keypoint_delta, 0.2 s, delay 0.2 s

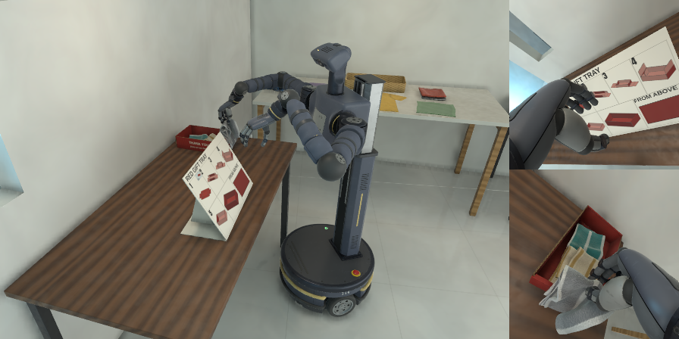R -168 768 1857, 7 100 -3, -94 8 34, 3, tips 15 41 123, 21 60 125, 4 60 125, -12 55 122, -28 57 109. L -9 607 1264, -14 99 0, 99 14 2, 52, tips 15 -13 124, 21 -80 125, 4 -80 125, -13 -80 122, -28 -82 110. Base. Camera 1703, -1 50 87, 100 1 0

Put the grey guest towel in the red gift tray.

R466513512504500500513500497t501507497i500495498m500499499r500500500 L500500500504501500496500499t500500500i500501500m500500500r500501500l500501500 B500500500
